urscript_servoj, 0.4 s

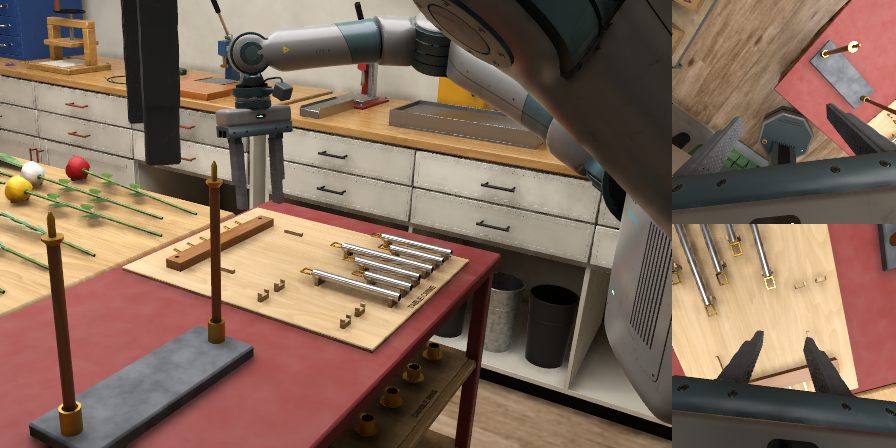R joints 118 50 -124 75 -62 87 67, 648 -448 139, -10 11 -99, 76 65 0, 62. L joints 133 27 -106 72 -56 106 -111, 620 205 418, 0 0 -100, 42 -91 0, 128. Torso joints 669. Base. Camera 431 755 550, 6 -94 -35, -100 -8 5
servoj([2.0531, 0.8762, -2.1638, 1.3028, -1.0837, 1.5153, 1.1673]) # right
rq_move(131) # right
servoj([2.3175, 0.4769, -1.8493, 1.2503, -0.9702, 1.8517, -1.9393]) # left
rq_move(0) # left
set_torso([0.669])
set_base([0.000, 0.000, 0.0000])

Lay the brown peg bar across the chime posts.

servoj([2.0055, 0.8726, -2.1406, 1.2138, -1.1345, 1.4683, 1.4543]) # right
servoj([2.3170, 0.4777, -1.8495, 1.2518, -0.9704, 1.8508, -1.9388]) # left
set_base([0.000, 0.000, 0.0005])
